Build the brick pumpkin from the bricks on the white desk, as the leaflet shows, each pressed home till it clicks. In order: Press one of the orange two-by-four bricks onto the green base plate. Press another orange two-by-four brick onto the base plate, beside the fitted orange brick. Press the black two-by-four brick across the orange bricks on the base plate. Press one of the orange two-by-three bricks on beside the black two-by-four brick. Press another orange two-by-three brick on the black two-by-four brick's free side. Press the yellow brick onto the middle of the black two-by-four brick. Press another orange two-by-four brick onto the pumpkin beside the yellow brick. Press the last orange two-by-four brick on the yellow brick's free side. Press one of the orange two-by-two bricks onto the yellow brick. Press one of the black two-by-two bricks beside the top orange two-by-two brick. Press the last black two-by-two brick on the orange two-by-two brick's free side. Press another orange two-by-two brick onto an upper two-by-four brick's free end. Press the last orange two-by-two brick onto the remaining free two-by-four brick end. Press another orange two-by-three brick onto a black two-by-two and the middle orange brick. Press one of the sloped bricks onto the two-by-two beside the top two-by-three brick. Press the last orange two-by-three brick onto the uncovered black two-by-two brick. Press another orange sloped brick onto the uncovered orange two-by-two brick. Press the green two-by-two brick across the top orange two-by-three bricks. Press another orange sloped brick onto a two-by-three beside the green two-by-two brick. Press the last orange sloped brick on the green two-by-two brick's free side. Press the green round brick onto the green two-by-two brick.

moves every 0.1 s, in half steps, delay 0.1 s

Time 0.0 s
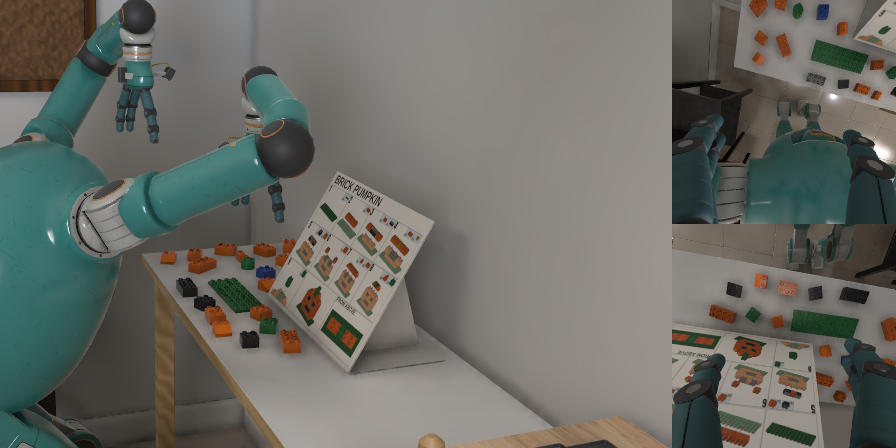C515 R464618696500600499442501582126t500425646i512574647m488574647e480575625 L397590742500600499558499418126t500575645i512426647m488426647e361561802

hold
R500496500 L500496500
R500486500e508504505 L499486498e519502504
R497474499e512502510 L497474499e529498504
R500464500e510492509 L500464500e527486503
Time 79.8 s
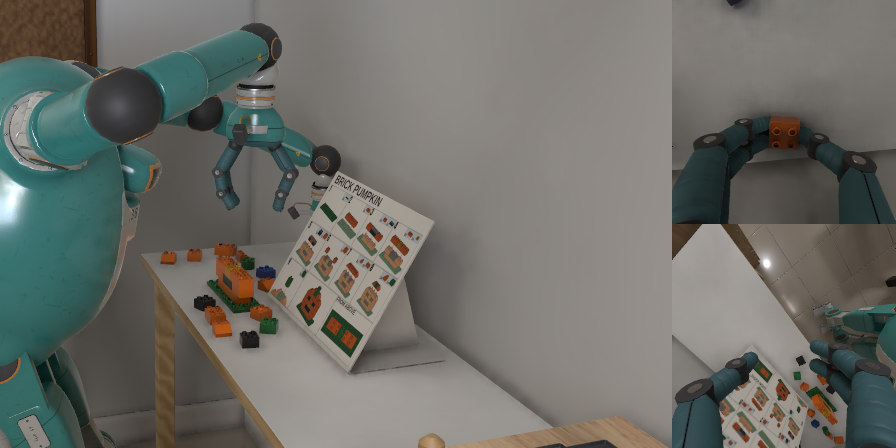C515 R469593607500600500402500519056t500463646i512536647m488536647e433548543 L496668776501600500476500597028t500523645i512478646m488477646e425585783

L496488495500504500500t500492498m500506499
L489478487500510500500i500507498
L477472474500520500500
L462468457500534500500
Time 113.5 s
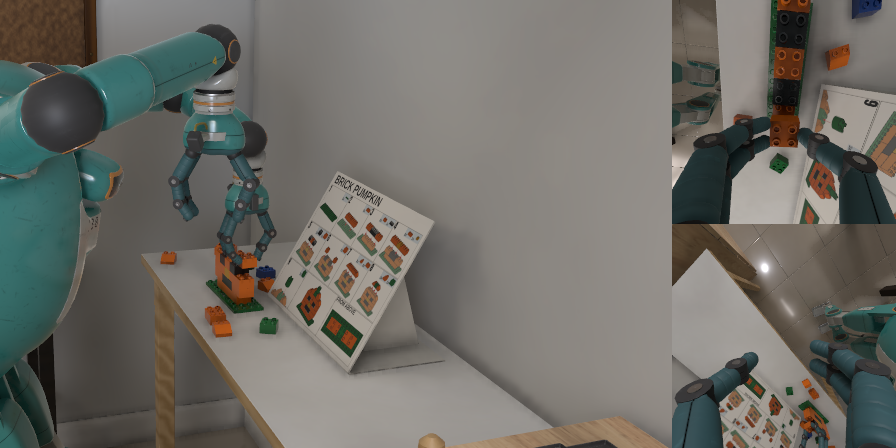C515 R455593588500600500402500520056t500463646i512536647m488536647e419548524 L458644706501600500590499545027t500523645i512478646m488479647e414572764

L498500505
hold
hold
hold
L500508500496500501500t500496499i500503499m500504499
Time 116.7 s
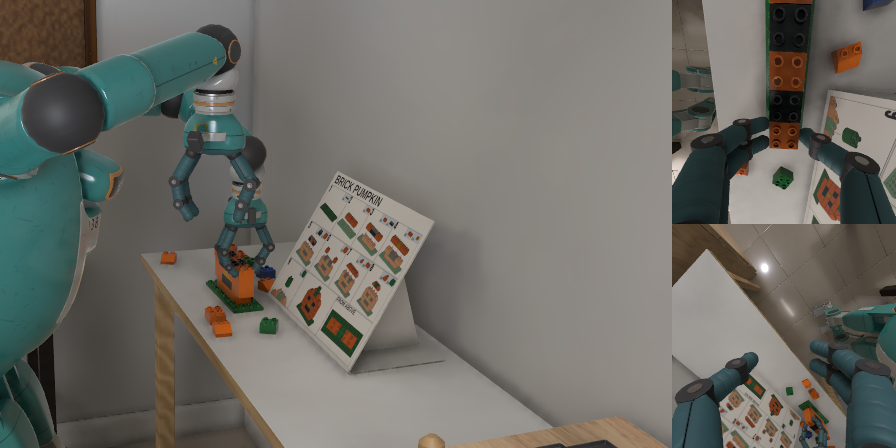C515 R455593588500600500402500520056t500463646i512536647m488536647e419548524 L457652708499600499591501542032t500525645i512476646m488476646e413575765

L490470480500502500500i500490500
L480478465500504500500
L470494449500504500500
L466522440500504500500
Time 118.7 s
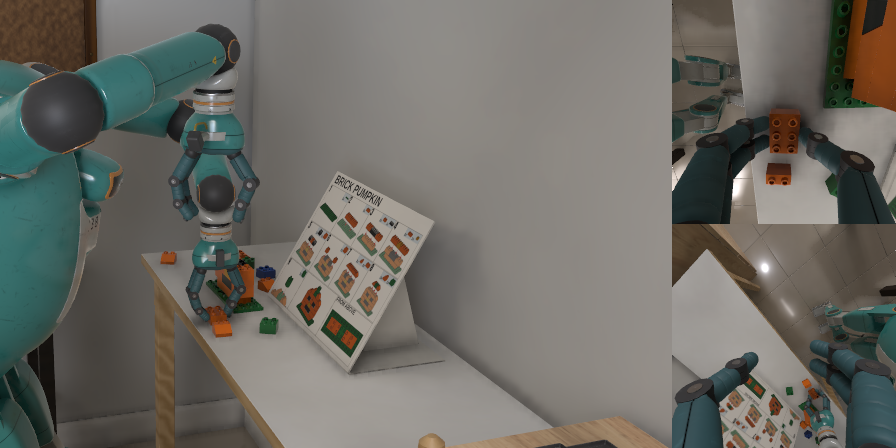C515 R455593588500600500402500520056t500463646i512536647m488536647e419548524 L446668687501600500594499535028t500523647i512478648m488478648e420587754

L501496502
L501486502t500491497m500506498
L502468506
L504454511
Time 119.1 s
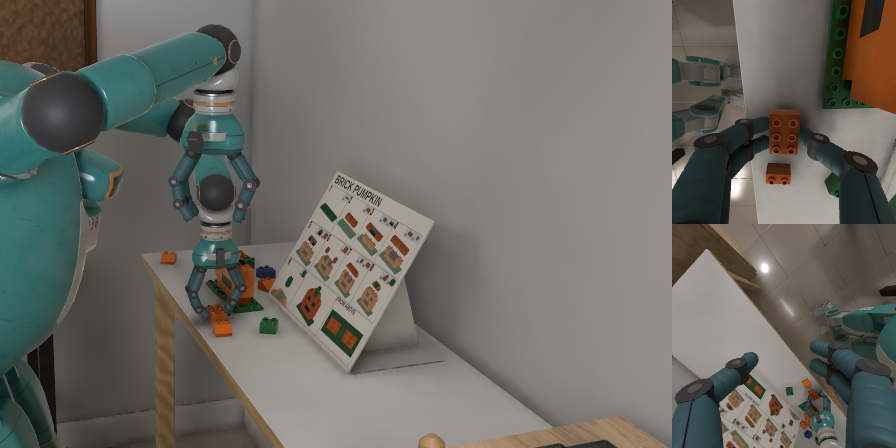C515 R455593588500600500402500520056t500463646i512536647m488536647e419548524 L446667687501600500594499535027t500523645i512478646m488478646e420587754

L507438523500498500500
L509430535501496502500
L512428549501496502500
L515434561500496500500
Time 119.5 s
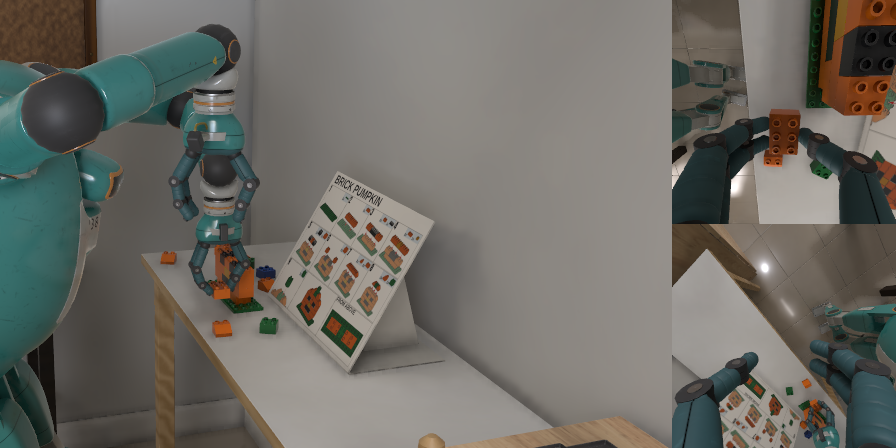C515 R455593588500600500402500520056t500463646i512536647m488536647e419548524 L447654692501600500593499537027t500523645i512478646m488478646e418579759

L519450572500496500500
L519468578501494502500
L517488573501494502500
L515500561500496500500
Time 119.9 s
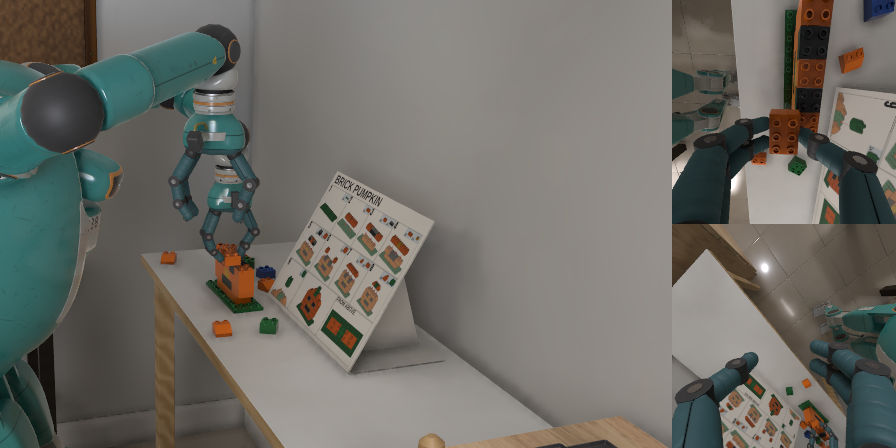C515 R455593588500600500402500520056t500463646i512536647m488536647e419548524 L450643707500600500592500540027t500523645i512478646m488478646e410570768

L511506541
L507508525502498499500
hold
hold
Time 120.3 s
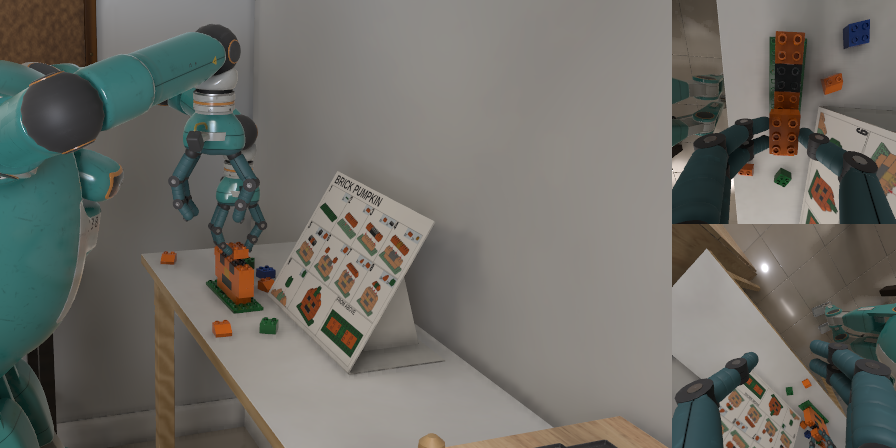C515 R455593588500600500402500520056t500463646i512536647m488536647e419548524 L453643717500600500591500542027t500523645i512478646m488478646e405570772

L500500500
Le502492499
hold
hold
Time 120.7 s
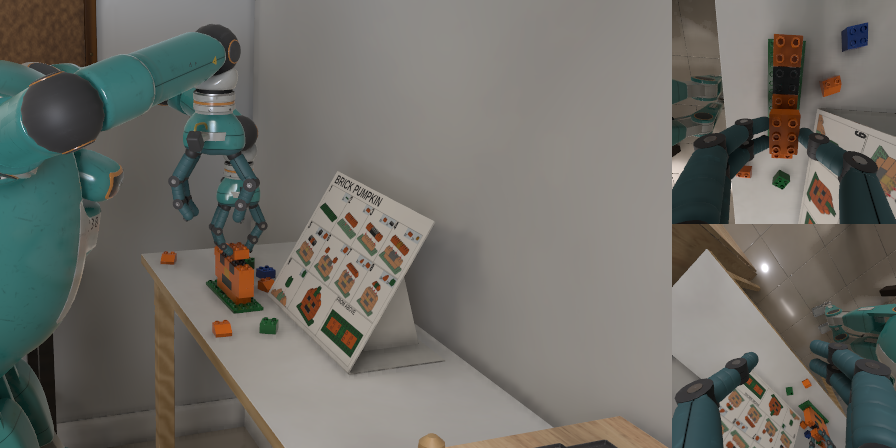C515 R455593588500600500402500520056t500463646i512536647m488536647e419548524 L453644717500600500591499542027t500523645i512478646m488478646e405569772

L499506498499502503500
L499510498497504503500t500493498m500505499
L499512498t500494498i500505499
L500510500
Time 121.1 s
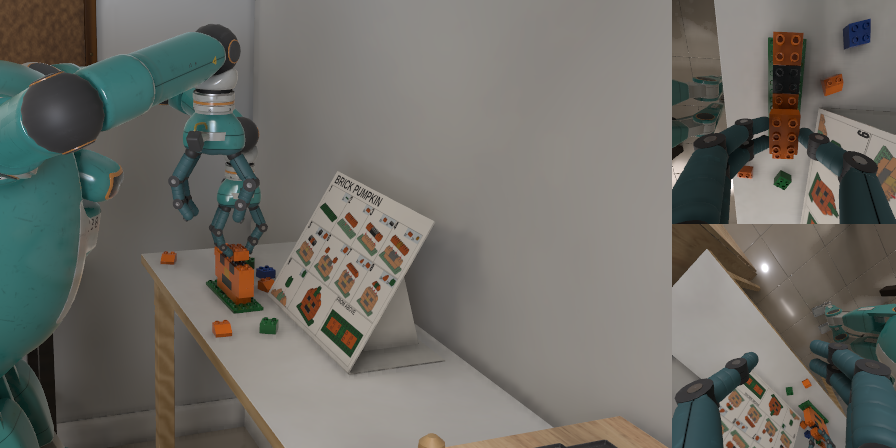C515 R455593588500600500402500520056t500463646i512536647m488536647e419548524 L453645717499600499591501541027t500523645i512478646m488478646e405569772

L500508500t500494499
L500508500m500504499
Lt500495499i500504499
hold
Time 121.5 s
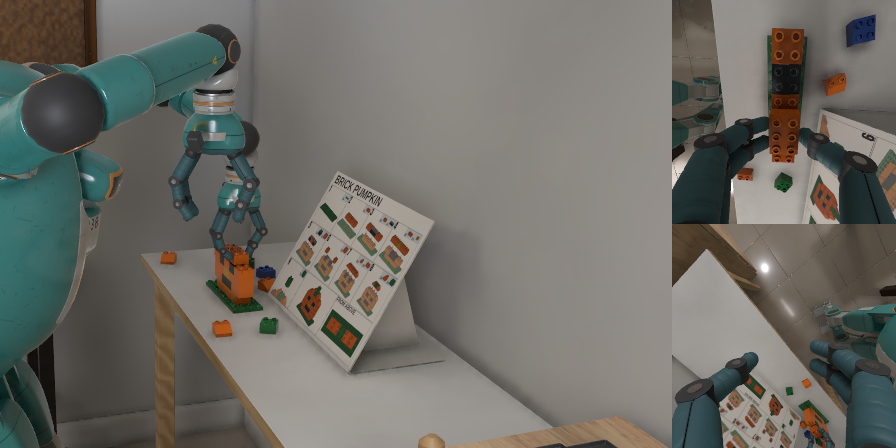C515 R455593588500600500402500520056t500463646i512536647m488536647e419548524 L453646717499600499591501540028t500523645i512478647m488478646e405570772

Lt500496499i500503499m500503500
Lt500497499
Li500502500m500502500
L500500500t500499500i500501500m500501500
L500494500t500501500i500499500m500499499
L500478500501498497500t500502500i500498500m500498500
L500464500502496495500t500503500i500497500m500497500
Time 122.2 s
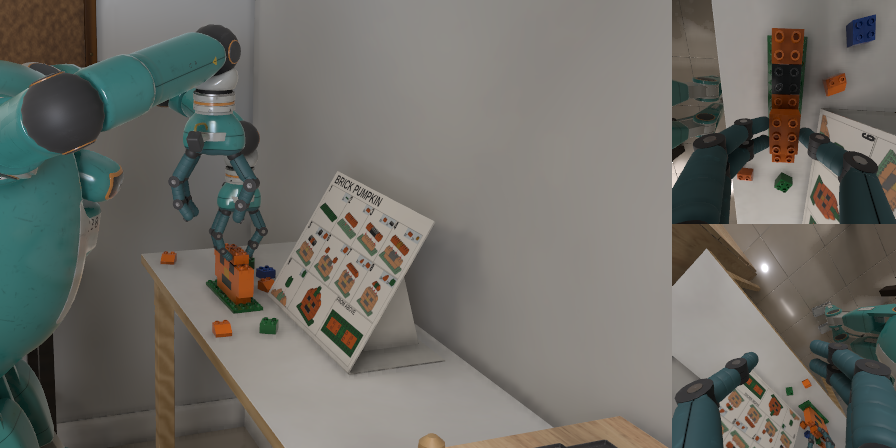C515 R455593588500600500402500520056t500463646i512536647m488536647e419548524 L453646717499600499591501540030t500524646i512477647m488477647e405570772

L498472501
Lm500498500
hold
hold
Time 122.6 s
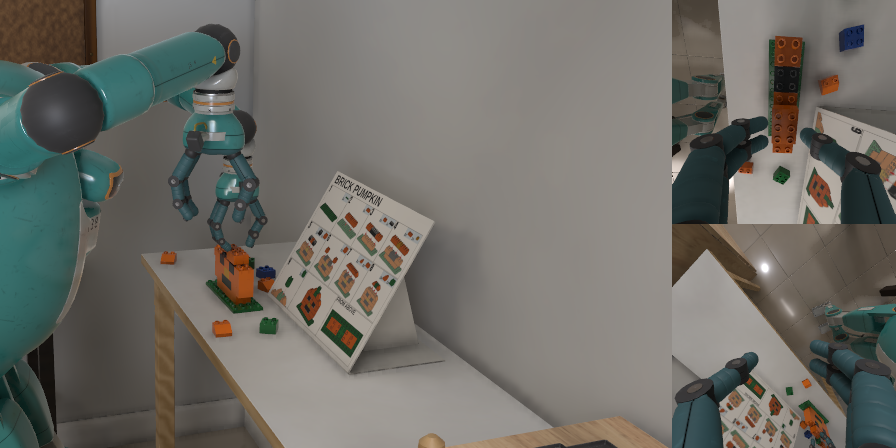C515 R455593588500600500402500520056t500463646i512536647m488536647e419548524 L453641717501600500591499542035t500527645i512474647m488475647e404568773

hold
Lt500496500i500505500m500505500
L500502500t500495500
L500504500t500495500i500505500m500505500
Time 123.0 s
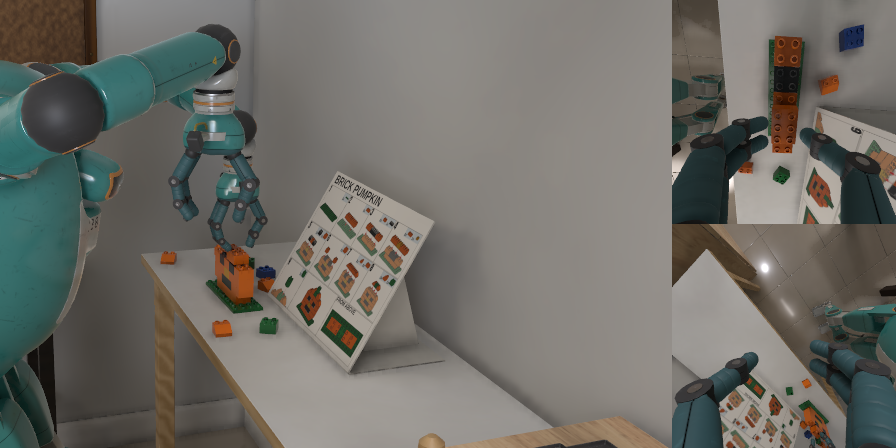C515 R455593588500600500402500520056t500463646i512536647m488536647e419548524 L453641717501600500591499542032t500525645i512476647m488476647e405568773

L500508500t500495500i500506500m500505500
L500514500t500499500i500501500m500501500
L500520500t500492497i500506498m500506498
L500524500t500497500i500502500m500503500
